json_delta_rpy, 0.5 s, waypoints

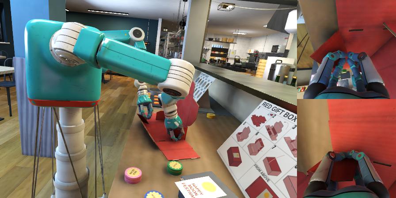R 495 -143 775, 37 0 -93, -65 72 -26, 1, tips 0 -7 122, 7 0 121, 0 7 122, -7 0 122. L 395 51 811, 14 -49 -86, 73 63 -25, 8, tips 0 11 123, 11 0 123, 0 -11 123, -11 0 123. Base. Camera 87 -877 1180, 30 92 -26, 95 -29 10

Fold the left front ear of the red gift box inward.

{"right": {"position": {"x": -1.1, "y": -0.8, "z": -17.9}, "rotation": {"roll": -0.2, "pitch": 1.2, "yaw": 0.0}, "grip": 0.00, "thumb": {"thumb_x": 0.0, "thumb_y": 14.2, "thumb_z": -9.1}, "index": {"index_x": -22.0, "index_y": 0.0, "index_z": -14.7}, "middle": {"middle_x": 0.0, "middle_y": -22.6, "middle_z": -15.6}, "ring": {"ring_x": 22.9, "ring_y": 0.0, "ring_z": -15.0}}, "left": {"position": {"x": 13.1, "y": 6.6, "z": 3.8}, "rotation": {"roll": 0.1, "pitch": 1.2, "yaw": -0.5}, "grip": 0.08, "thumb": {"thumb_x": 0.0, "thumb_y": 1.0, "thumb_z": 0.0}, "index": {"index_x": 1.0, "index_y": 0.0, "index_z": 0.0}, "middle": {"middle_x": 0.0, "middle_y": -2.2, "middle_z": 1.1}, "ring": {"ring_x": -0.8, "ring_y": 0.0, "ring_z": -0.3}}, "base": {"forward": -0.1, "left": 0.0, "turn_left": 0.0}}
